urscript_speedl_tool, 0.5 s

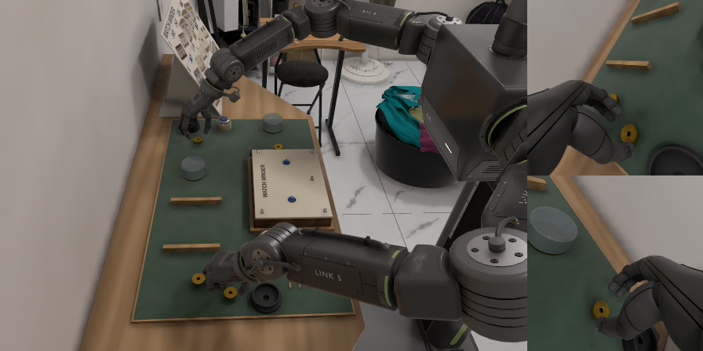R -164 671 924, 0 100 0, -92 0 -39, 36, tips 13 15 104, 20 64 105, 5 64 105, -8 34 55, -18 33 50. L -44 673 441, 1 100 0, 89 -1 -45, 36, tips 13 -15 104, 20 -64 105, 5 -64 105, -8 -34 55, -18 -33 50. Base. Camera 1539, 2 67 75, 100 -3 0

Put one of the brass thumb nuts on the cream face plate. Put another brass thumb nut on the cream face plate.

speedl(in_tool([-0.003, -0.002, 0.044, 0.00, 0.00, 0.00]), a=5) # right
rq_move(141) # right
set_thumb([0.000, 0.000, 0.000]) # right
set_index([0.000, 0.000, 0.000]) # right
set_middle([0.000, 0.000, 0.000]) # right
set_ring([0.000, 0.000, 0.000]) # right
set_little([0.000, 0.000, 0.000]) # right
speedl(in_tool([-0.001, 0.002, 0.039, 0.00, 0.00, 0.00]), a=5) # left
rq_move(138) # left
set_thumb([0.000, 0.000, 0.000]) # left
set_index([0.000, 0.000, 0.000]) # left
set_middle([0.000, 0.000, 0.000]) # left
set_ring([0.000, 0.000, 0.000]) # left
set_little([0.000, 0.000, 0.000]) # left
set_base([0.000, 0.000, 0.000])
